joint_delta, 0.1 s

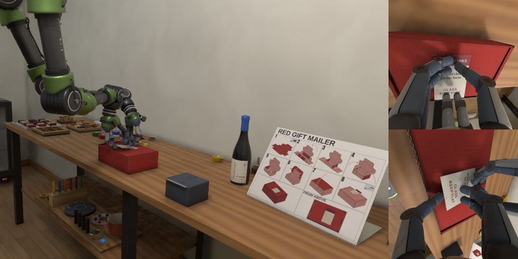R joints -32 5 92 6 -107 31, 472 4 115, 47 3 -88, 88 5 47, 31, tips 0 -27 145, 12 21 147, -12 21 146. L joints -13 16 72 48 -76 99, 554 9 103, 2 -15 -99, 6 -99 15, 3, tips 0 11 146, 12 -8 146, -12 -9 147. Torso joints 791. Base. Camera -245 -1219 463, 69 70 -19, 72 -69 7

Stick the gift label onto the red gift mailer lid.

R497494513504489505496t500505500i500500500m500501500 L501502486501506492511t500500500i500486504m500492503 B500500500
